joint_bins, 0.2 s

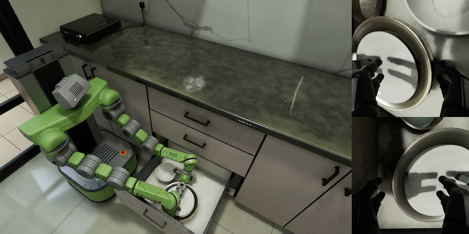R joints -14 70 -3 18 154 104 60, 678 -17 196, -5 10 -99, -19 98 11, 121, tips 18 -68 147, 18 68 147, -18 68 147, -18 -68 146. L joints 4 45 2 55 153 131 52, 644 151 181, -3 -35 -93, -16 93 -34, 121, tips 18 69 146, 18 -68 147, -18 -69 147, -18 69 147. Torso joints 14. Camera 943 -399 1515, -37 59 -71, 85 53 0

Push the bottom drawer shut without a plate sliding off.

128 135 123 126 128 128 128 244 128 128 128 128 128 128 128 128 128 128 128 128 126 127 133 130 116 137 125 245 128 128 128 128 128 128 128 128 128 128 128 128 128
